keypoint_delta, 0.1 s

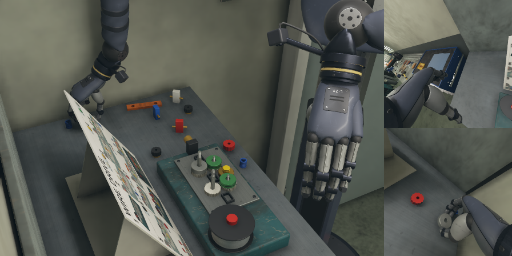R -297 820 1080, 0 100 0, -90 0 -44, 33, tips 15 21 124, 23 69 125, 6 68 125, -10 41 58, -21 40 53. L 193 501 539, 0 100 0, 26 0 97, 96, tips 15 12 123, 21 -106 124, 4 -106 125, -13 -107 122, -28 -104 102. Camera 1739, 0 62 78, 100 0 0

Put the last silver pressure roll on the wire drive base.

R514460488486500496515500504t501513498i499494499m500495498r499501498l500501499 L501500500500500500500500500
